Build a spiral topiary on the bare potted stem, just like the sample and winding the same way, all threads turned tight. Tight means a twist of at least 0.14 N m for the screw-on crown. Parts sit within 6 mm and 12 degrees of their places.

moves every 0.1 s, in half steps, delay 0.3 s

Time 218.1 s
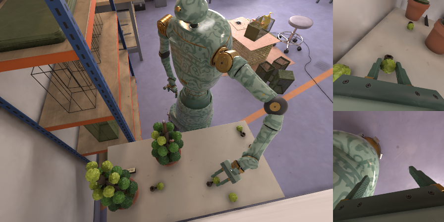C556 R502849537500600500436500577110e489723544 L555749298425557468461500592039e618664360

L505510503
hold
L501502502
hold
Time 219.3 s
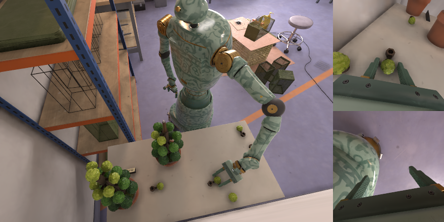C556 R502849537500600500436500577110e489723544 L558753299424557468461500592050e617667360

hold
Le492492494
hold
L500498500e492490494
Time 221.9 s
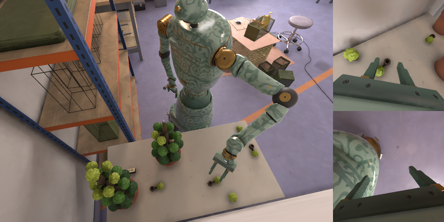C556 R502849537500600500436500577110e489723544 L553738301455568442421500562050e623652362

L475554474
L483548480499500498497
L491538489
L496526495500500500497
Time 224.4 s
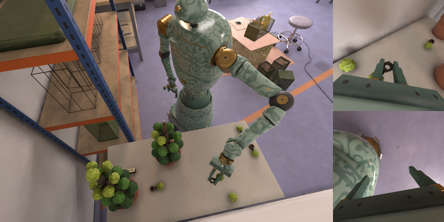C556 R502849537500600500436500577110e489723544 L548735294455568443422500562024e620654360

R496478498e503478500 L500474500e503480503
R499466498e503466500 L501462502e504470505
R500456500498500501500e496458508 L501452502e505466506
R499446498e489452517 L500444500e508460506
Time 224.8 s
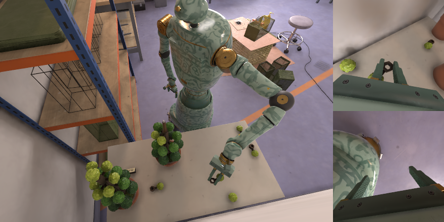C556 R501847536500600500436500577110e489721544 L548733294455568443422500562024e620652360

R500450500e493454514 L500450500e505464506
R500458500e501458504 L500456500498500501500e504468505
R500460500e503460500 L501462502e504468505
R500458500e501458502 L500458500e503466503
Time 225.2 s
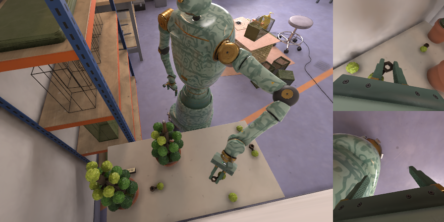C556 R501838536499600499436500577110e488714546 L548724294455568443422500562024e621646361

R500458500e501458502 L500458500e501466504
R501458502e501460502 L500460500e501468504
R501460502e503460500 L500460500e501468504
R500460500e503460497 L500460500e501468504
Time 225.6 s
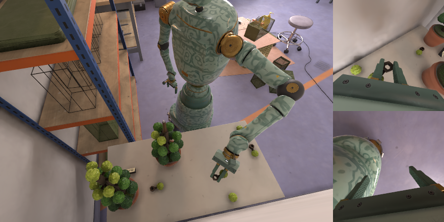C556 R501828536499600499436500577110e488702547 L548714294454568442422500562024e622637363

R500458500e500458500 L501458502e501464504
R501458502e501458502 L501460502e501466504
R501458502e501460502 L500460500e501468504
R501460502502500499500e503460497 L500462500502500499500e500468503
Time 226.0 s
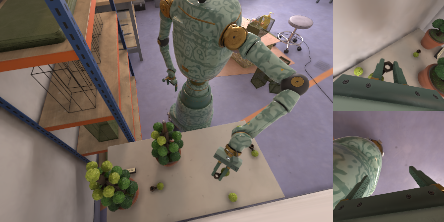C556 R501819536499600499436500577110e489693547 L548705294454568442422500562024e623629364

R501468502e512464487 L500468500e497470503
R503482500e516476484 L500482500e497480503
Re506490492
R500498500
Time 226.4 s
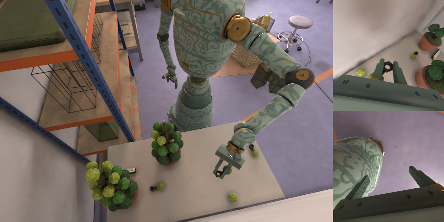C556 R501810537500600500436500577110e490684547 L548696294455568443422500562024e623623364

hold
hold
hold
L496494501508488506500
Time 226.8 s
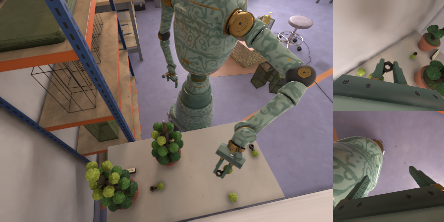C556 R502809537500600500436500577110e491683546 L548696294455568443422500562024e622622364

L491492502516474513500
L491492505517470514500
L493492504517470514500
L494492502519468516500
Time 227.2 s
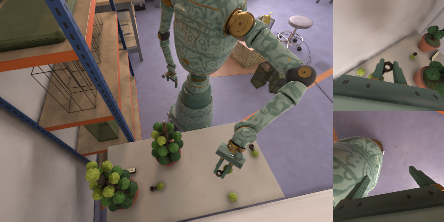C556 R502809537500600500436500577110e490683546 L547695294456569443418495557024e622622364

L494492502519468516500
L495492504517470514500
L497494505517470514500
L495494507517468514500
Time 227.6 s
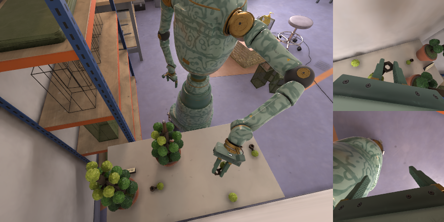C556 R502809537500600500436500577110e490683546 L546694295462573443409479534024e621623363

L495494507516468516500
L497494505516470516500
L498496507517470514500
L498496507517468514500
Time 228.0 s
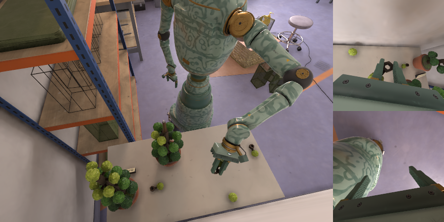C556 R502809537500600500436500577110e490683546 L545692296467576444407466509024e619624363

L498496507516468516500
L499494508516468516500
L499494508517468514500
L499496508517468514500
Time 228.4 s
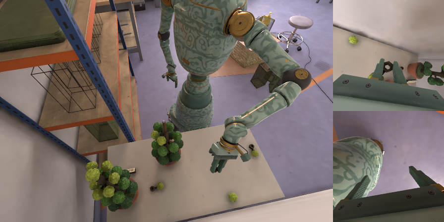C556 R502809537500600500436500577110e490683546 L544692297471579447412456482024e618624363

L498496507517468514500
L498496510514468514500
L498498510514468514500
L499498511516468513500
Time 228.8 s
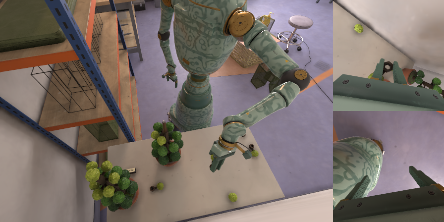C556 R502809537500600500436500577110e490683546 L544691299475583450425451456024e617625362

L498496510517468514500
L498496510516468513500
L498496510516468513500
L498496510516468513500
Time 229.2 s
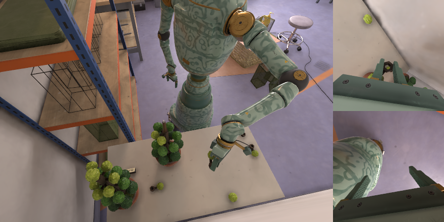C556 R502809537500600500436500577110e490683546 L544690301477586454441450436024e617625362

L496496511516466513500
L496496511516466513500
L496494511516468513500
L496494511515468511500
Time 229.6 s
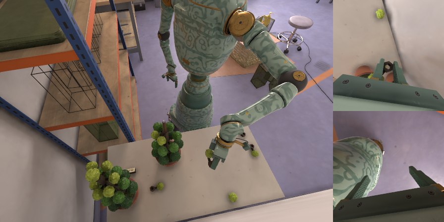C556 R502809537500600500436500577110e490683546 L543690303479589460467455417024e615625361

L495494512515468511500
L495494512516466513500
L495494512516466513500
L492494512515468511500
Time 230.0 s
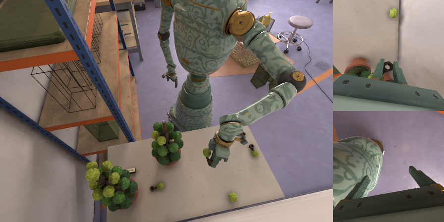C556 R502809537500600500436500577110e490683546 L542689306481592466493464407024e614626361

L492494512515468511500
L492494512515466511500
L493492511515468511500
L495494507511482507500
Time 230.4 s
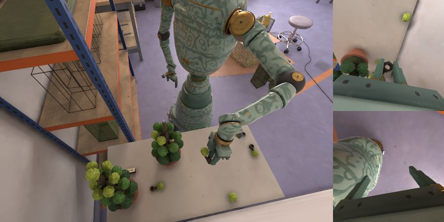C556 R502809537500600500436500577110e490683546 L541687308480594472519475405024e613626360

L497498503504494502500
hold
hold
L497494505507486505500
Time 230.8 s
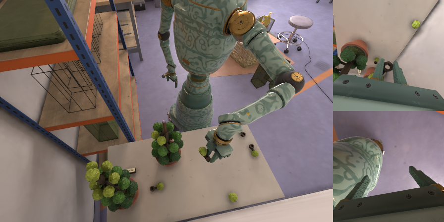C556 R502809537500600500436500577110e490683546 L539686310479595477538486409024e612626360

L493492511513472510500
L489490512516466510500
L489490512516466510500
L489490512516466510500
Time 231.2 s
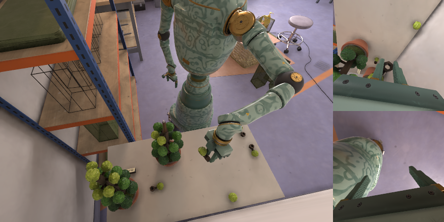C556 R502809537500600500436500577110e490683546 L539686311479595478545489411024e612626360

L488488513516468510500
L486488512516468510500
L486488512519466510500
L485486513519466510500
